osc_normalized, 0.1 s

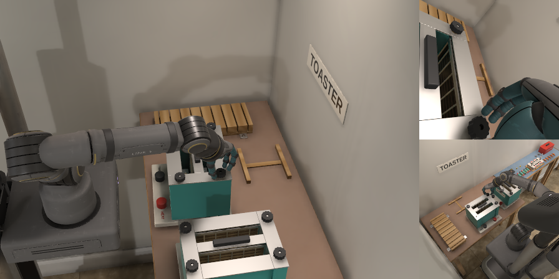R 439 -64 176, 1 0 -100, 77 64 0, 33, tips 12 16 104, 18 62 105, 3 62 105. Base. Camera 272 -900 1009, 13 75 -65, 99 -16 0

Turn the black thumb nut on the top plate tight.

[0.000, -0.002, -0.003, -0.005, -0.002, 0.351, 0.17, 0.000, 0.000, 0.000, 0.000, 0.000, 0.000, 0.000, 0.000, 0.000, 0.000, 0.000, 0.000]
